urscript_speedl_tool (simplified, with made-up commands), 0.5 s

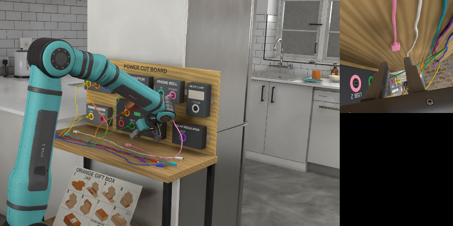R -131 486 1854, -55 64 53, -69 0 -72, 26. Camera 545, 1 20 98, 100 -4 0

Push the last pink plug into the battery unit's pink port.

speedl(in_tool([0.014, 0.005, 0.099, 0.17, -0.14, 0.14]), a=5)
rq_move(194)
